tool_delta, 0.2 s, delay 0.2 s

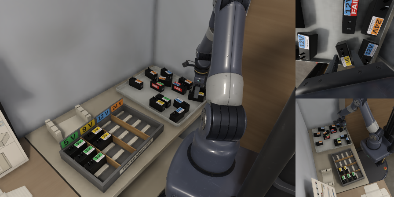R 270 658 899, 0 100 -1, 30 1 95, 42. Base. Camera 705, 2 62 79, 100 -3 0

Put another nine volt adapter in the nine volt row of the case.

R499500505500500501480 B500500500
